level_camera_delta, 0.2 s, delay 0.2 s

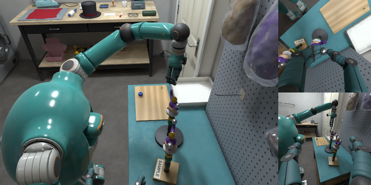R -72 523 254, 26 7 96, 96 -13 -25, 126, tips 0 -75 146, 12 74 147, -12 74 147. L 158 564 742, 0 100 0, 57 0 82, 14, tips 0 15 146, 12 -17 147, -12 -15 147. Base. Camera 934, -1 65 76, 100 1 0

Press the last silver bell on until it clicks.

R500500500 L500511498499500500486t500495498i500503499m500503499 B500500500
